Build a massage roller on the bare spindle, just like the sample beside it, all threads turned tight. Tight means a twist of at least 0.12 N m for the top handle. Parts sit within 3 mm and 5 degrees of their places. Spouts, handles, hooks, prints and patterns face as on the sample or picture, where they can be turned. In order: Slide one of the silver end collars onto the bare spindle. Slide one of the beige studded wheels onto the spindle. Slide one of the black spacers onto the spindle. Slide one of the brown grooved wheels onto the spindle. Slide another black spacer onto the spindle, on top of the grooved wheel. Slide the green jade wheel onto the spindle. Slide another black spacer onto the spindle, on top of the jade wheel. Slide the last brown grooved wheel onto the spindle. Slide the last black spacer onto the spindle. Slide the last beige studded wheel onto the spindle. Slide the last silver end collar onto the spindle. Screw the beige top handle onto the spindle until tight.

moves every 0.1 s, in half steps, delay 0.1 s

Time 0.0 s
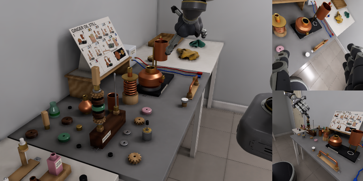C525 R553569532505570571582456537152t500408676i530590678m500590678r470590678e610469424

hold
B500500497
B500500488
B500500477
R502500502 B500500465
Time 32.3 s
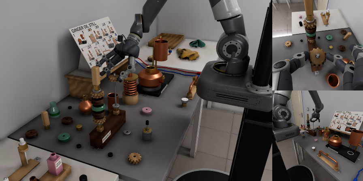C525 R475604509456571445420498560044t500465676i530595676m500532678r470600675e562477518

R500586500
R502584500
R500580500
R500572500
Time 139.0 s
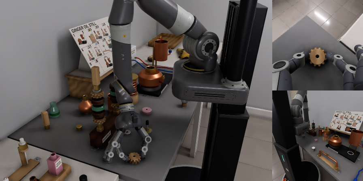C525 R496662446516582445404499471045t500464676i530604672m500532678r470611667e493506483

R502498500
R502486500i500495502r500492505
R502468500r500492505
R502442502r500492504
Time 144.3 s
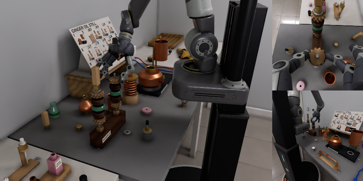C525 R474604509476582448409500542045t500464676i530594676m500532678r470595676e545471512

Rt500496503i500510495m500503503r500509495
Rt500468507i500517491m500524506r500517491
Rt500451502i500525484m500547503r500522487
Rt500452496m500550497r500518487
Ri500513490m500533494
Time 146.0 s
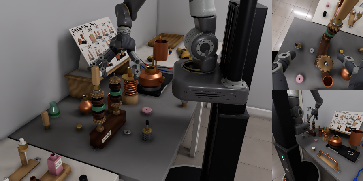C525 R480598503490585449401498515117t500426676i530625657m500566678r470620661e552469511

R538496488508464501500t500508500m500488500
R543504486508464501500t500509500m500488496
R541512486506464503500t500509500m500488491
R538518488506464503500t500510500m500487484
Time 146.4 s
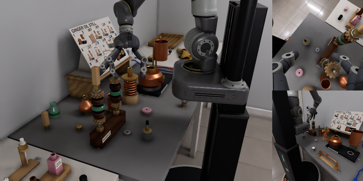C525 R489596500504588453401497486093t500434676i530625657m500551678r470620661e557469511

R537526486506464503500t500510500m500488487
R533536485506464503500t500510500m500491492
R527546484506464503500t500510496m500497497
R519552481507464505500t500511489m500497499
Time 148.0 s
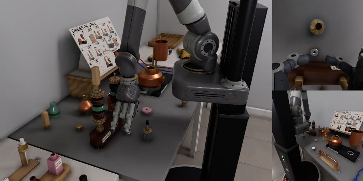C525 R491648487501600492467493406039t500467658i530619662m500529660r470619662e515483496

R486528512500488512500i500503497r500503497
R491514507499494508500i500503497r500503497
Ri500504496
R498500500r500505496
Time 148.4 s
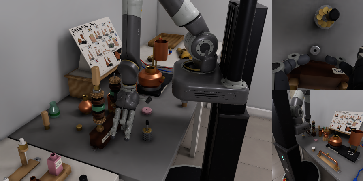C525 R487655489493599493478491403038t500468658i530616664m500529660r470616664e506489504

Ri500506495
Rr500506495
R502506502r500505496
R504518503502502500500i500505496r500505496
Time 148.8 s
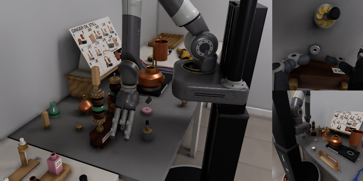C525 R487655489493599492478491403038t500468658i530616664m500529660r470620662e506489505

R502530502502504500500i500505496
R500536500500504500500i500505496
R502534502i500504496r500502498
R502524500
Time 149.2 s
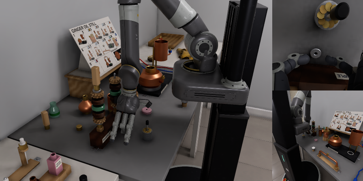C525 R487661489493600493476492403038t500468658i530622660m500529660r470623659e499495507

R500516500t500509500m500492500r500502498
R500512500t500512500m500488500
R500508500t500511500m500488500
Rt500508500m500499500
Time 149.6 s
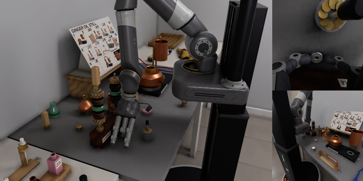C525 R488666489492599493476492403026t500474658i530624657m500523660r470622659e495499509

Rt500498498i500499501m500496497r500502498
Rt500498497i500494505m500492495r500499501
Ri500493506m500492496r500496503
Rt500501499i500492506m500493498r500496503
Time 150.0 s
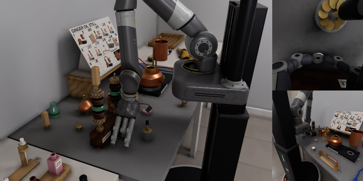C525 R487666489492599493476492403025t500474658i530623658m500523660r470621660e495499509

Rt500503499i500492506r500496503
Rt500504499i500492506m500493498r500492506
Rt500505499i500492505m500492497
Ri500492505r500492505
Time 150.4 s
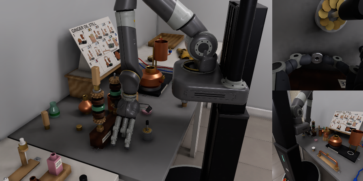C525 R487666489492599493476492403025t500473657i530613666m500521660r470615665e495499509

Ri500492505m500491496r500493505
Ri500492505r500492505
Ri500492504
R500492498i500494503r500497501
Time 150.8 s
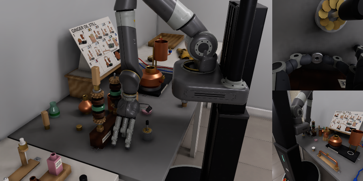C525 R488666489492599493476492403025t500473658i530603672m500521660r470606671e495499509

R499478494500502500500i500494503r500498501
R498462486500504500500i500495502r500497501
R496446477500506500500r500496502
R496438473502508498500
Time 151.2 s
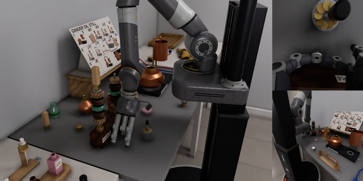C525 R487661488492599493474491404025t500473658i530596676m500521660r470601674e500495506

R497440469500508498500t500506497r500496502
R495444467500508500500
R494444473500508498500
R495438469500510498500e579468460
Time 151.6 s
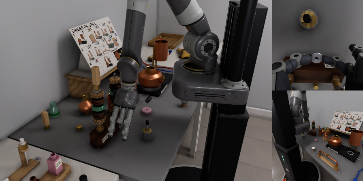C525 R486648481492599494468491406025t500473658i530594676m500521660r470597676e517483492

R493432467500512498500e580468482
R493428468500514498500e577470500
R491418466500516500500e578470520
R489406466502518500500e578470535
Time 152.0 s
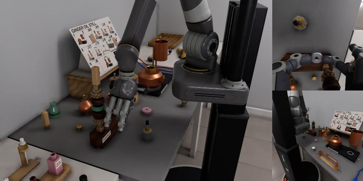C525 R485632474493600494460491409025t500473658i530594676m500521660r470596676e535476487

R488398472502520498500
R487396480500522498500
R485396490500524500500
R484394501502526500500
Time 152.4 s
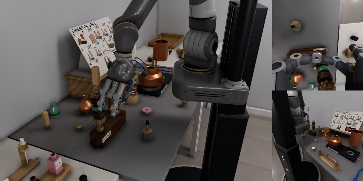C525 R483613468492600495448492415025t500473658i530594676m500521660r470596676e551470498

R484396514502528500500
R482400523502528500500
R481406542502530500500
R478416559502534500500
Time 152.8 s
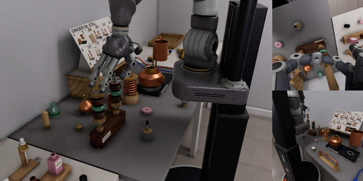C525 R479587470490599498430491429025t500473658i530594676m500521660r470596676e563468510

R476442577502536500500
R474470589502536498500
R475504595500534498500
R478532598500532500500
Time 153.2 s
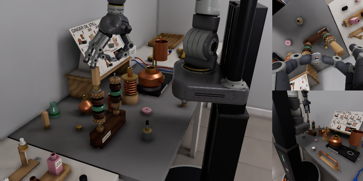C525 R474573487490599501413492451025t500473658i530594676m500521660r470596676e568469516

R486552591500528500500
R493564582500526500500
R501566569502524500500
R507558556502520500500
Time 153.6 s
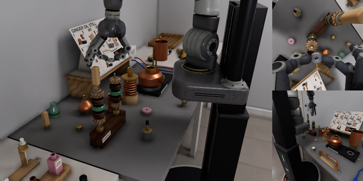C525 R470583507491600503404492472025t500473658i530594676m500521660r470596676e564468513

R508542538502514502500
R509528522500510502500
R507514509500504500500
R502504502
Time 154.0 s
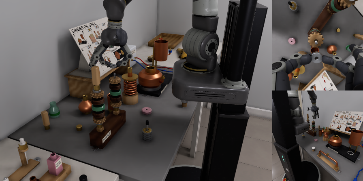C525 R472593516491600504402492484025t500473658i530594676m500521660r470596676e560469511

hold
hold
R502500486
R502500472
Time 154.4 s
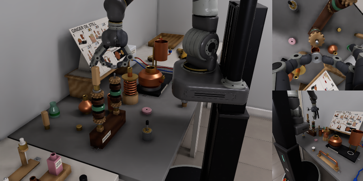C525 R472594516491600504402492484025t500473658i530594676m500521660r470596676e559469510

R504504464
R504508464
R504512476
R502516490
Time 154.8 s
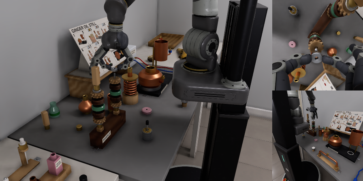C525 R473595509491599504402492484025t500473658i530594676m500521660r470596676e560469510

R500514498
R500512500
R500512500500500502500
R500512500
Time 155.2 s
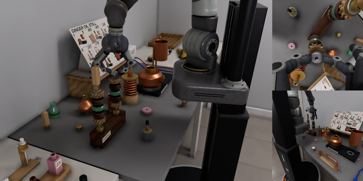C525 R473598508491600504402492484025t500473658i530594676m500521660r470596676e557469508

R500512500
R500514500
R500514500
R500510500t500504498m500494497r500499500
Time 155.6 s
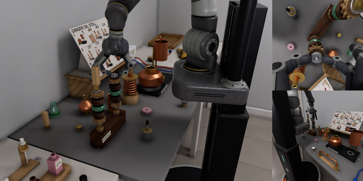C525 R473601508490599504402491484025t500473658i530594676m500521660r470596676e556469507

Rt500501499m500498499
R502502502t500499500m500501500r500501500
Rt500498500m500502500r500501500
R500500500t500496500m500504500
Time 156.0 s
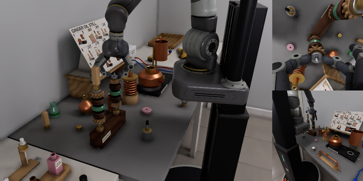C525 R473603508490599504402491484025t500473658i530594676m500521660r470595676e555469507

Rt500496500i500506497m500506500r500505497
Rt500498500i500517491r500516491
Ri500520489r500520487
Rt500501500i500519488r500516489
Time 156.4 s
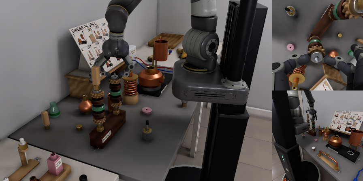C525 R473603508490599504402491484034t500469658i530601673m500526660r470602673e555469507

Ri500513490r500513490
Rt500499500i500509493m500502500r500509493
R500494500r500506495
R500488500i500503497
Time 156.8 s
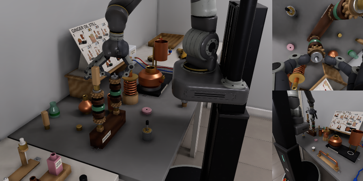C525 R473603508490599504402491484034t500470658i530620661m500527660r470620661e555469507

R500488500
R500490500r500501499
R500494500
hold
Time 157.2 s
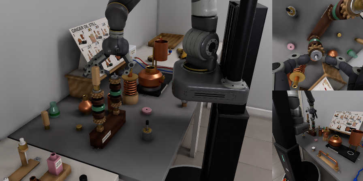C525 R473600508490599504402491484037t500469658i530624657m500529660r470624657e556469508

hold
R500500500m500501500
Rt500493507i500496504m500508506r500495504
Rt500477518i500485512m500526517r500485512
Rt500456520i500474518m500546518r500474518
Rt500450510i500472516m500550509r500472516
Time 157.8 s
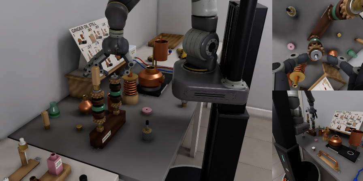C525 R473600508490599504402491484047t500464662i530622659m500534665r470622659e557469508

Rt500466502i500480510r500480510
Rt500482498
Rt500490497m500504499
hold
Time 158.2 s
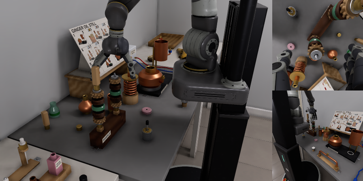C525 R473600508490599504402491484152t500413678i530592677m500589678r470592677e557469508

R498500502t500502499i500495500m500496500r500495500
R488502510500496500500t500511500i500487500m500488500r500487500
R477506521498492500500t500512500i500488500m500488500r500488500
R459512532496486499500t500510500i500489500m500489500r500488500
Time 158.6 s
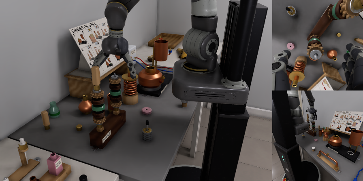C525 R472600509490599504402491482147t500413676i530584678m500584679r470584678e555469507

R439520539496480499500t500507500i500489500m500489500r500488500e427514462
R422528532498476500500t500506500i500489500m500489500r500488500
R410532518498476500500t500506499i500489500m500489500r500488500
R406538503498478500500t500507499i500489500m500489500r500488500
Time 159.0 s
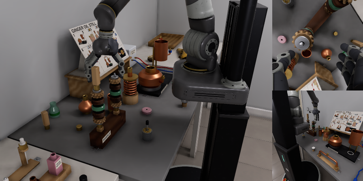C525 R462603515491600501405492471124t500423677i530571678m500571679r470570678e540472500

R404540491498478500500t500508499i500488500m500489500r500488500
R406540479498480500500t500509500i500488500m500489500r500488500
R409540472500482502500t500510500i500488500m500489500r500488500
R410540470500482502500t500510500i500488500m500489500r500488500
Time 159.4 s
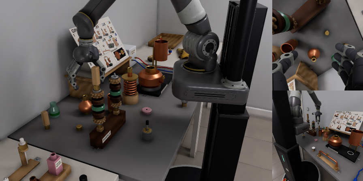C525 R438613514493600498412493454099t500433676i530555678m500556678r470554678e517482494

R409540472498482502500t500510500i500488500m500488500r500488500
R407542473498480502500t500511500i500488500m500488500r500488500
R407542473500480502500t500511500i500490500m500488500r500495500e432566493
R409540473500480502500t500511500i500495500m500494500r500495500e436570494
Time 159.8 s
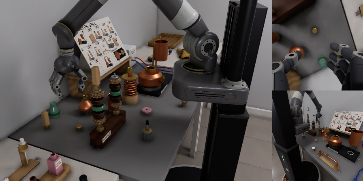C525 R418622508494600497419493441074t500444676i530540678m500541679r470539678e500496493

R411540474498480502500t500512500i500496500m500496500
R420536479498484502500t500512500r500497500
R434528483500486502500t500501500m500498500
R452518486500490502500t500503499i500497499m500497499r500497499
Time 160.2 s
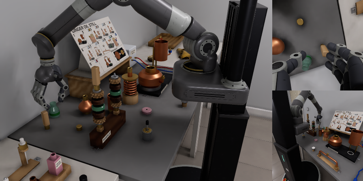C525 R399632502496600495429494430054t500458676i530534678m500535679r470534678e486512492

R469512489500494502500t500502500i500500499m500499500r500499500
R485506496t500505500i500499500m500498500r500499500
Rt500507499i500498500m500497499r500498500
Rt500501500i500501501m500501500r500501500
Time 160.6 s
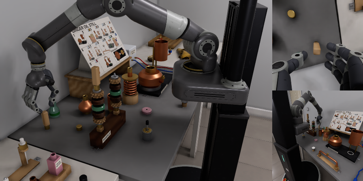C525 R391635500496600495433494426049t500461676i530533678m500533678r470533678e481520493

Rt500502500
R500502500i500502500
R502512500500502502500
R504524503498506502500
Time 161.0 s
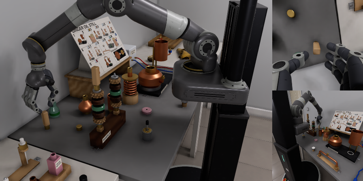C525 R391635500495600495433493426046t500464676i530533678m500533678r470533678e481520493

R504532503
R502534502500502500500
R500528500
R500518500t500504500i500496500m500495500r500496500
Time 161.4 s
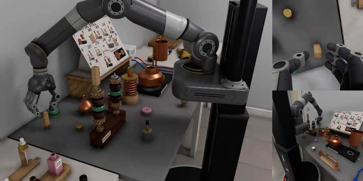C525 R392641500494600494431492428046t500464676i530534678m500533678r470534678e480522494

R502514502t500512500i500488500m500488500r500488500
R502510500i500488500m500488500
R500506498t500512500i500488500m500488500r500488500
Rt500505500i500495500m500494500r500495500
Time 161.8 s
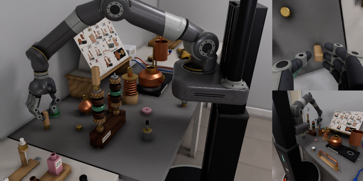C525 R392645501494600495430492429028t500473676i530525678m500524678r470525678e479524494

Rt500499500i500495500m500499500r500495500
Rt500504498i500498499m500495498r500499499
Rt500514495i500494498m500491497r500494498
Rt500523491i500491496m500487495r500491496
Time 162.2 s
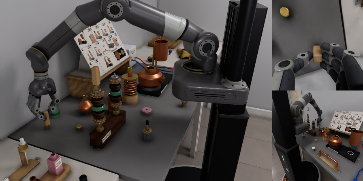C525 R392645500494600495430492429022t500476676i530518678m500521679r470518678e479524494

Rt500523490i500491496m500485494r500490496
Rt500520492i500493498m500480493
Rt500514494i500497499m500477492r500497499
Rt500512496m500475492r500499501
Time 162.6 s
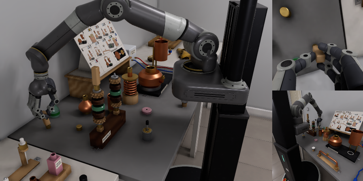C525 R392645500494600495430492429019t500484673i530508674m500526680r470508674e479524494

Rt500510496i500501501m500478493r500501501
Rt500509496m500479493
Rt500509497i500502502m500482495r500502501
Rt500507497i500502501r500502501
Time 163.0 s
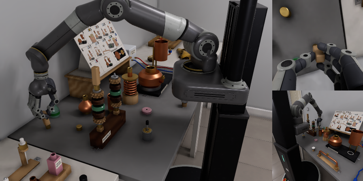C525 R392645500494600495430492429019t500483674i530508674m500526680r470508674e479524494

R502496502t500506498i500502501r500503501
R506484501t500506498i500502500m500484495
R512470502500498500500t500506498i500502500m500483494r500502501
R528454502500496500500t500506498m500483494
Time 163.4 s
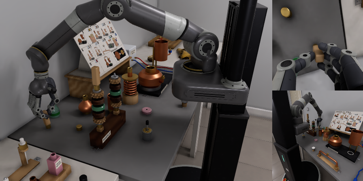C525 R392644501494600495430492429020t500482675i530510676m500524680r470511675e480523494

R546442505500492500500i500501501e539434496
R564434508500490500500e551422498
R575432510500488500500e560418503
R582434509500488498500
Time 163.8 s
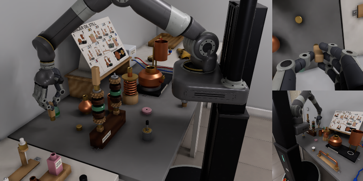C525 R402632502494600494435491425020t500480675i530512676m500523679r470512676e488509494

R582434509500488498500
R579432510500488498500
R579430512500488498500
R577430510500488498500
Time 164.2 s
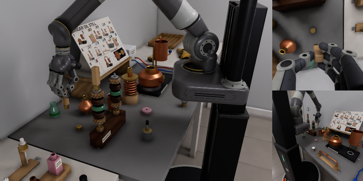C525 R420617504494600494442491419020t500480675i530512676m500523679r470512676e504491496

R575428510500488498500
R575428510501488496500
R575426510501488496500
R575426510500488498500
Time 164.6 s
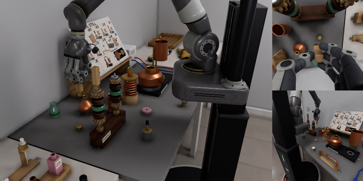C525 R435603506494600493449491415020t500480675i530512676m500523679r470512676e523479500

R575428510500488498500
R577430510501490496500
R575432510501490496500
R567440509500490498500
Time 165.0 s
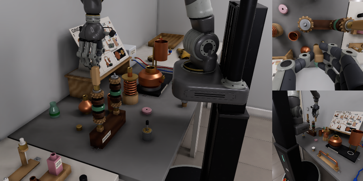C525 R452587508495600493457491410020t500480675i530512676m500523679r470512676e545471506

R558452507500492498500
R541466507
R526478504500498498500
R512490502500498498500
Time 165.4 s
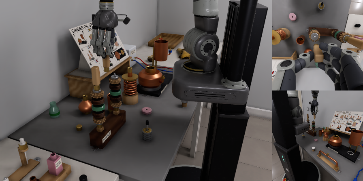C525 R467574510495600492462491408020t500480675i530512676m500523679r470512676e561469510

hold
R500500500500500498500
hold
R502500500
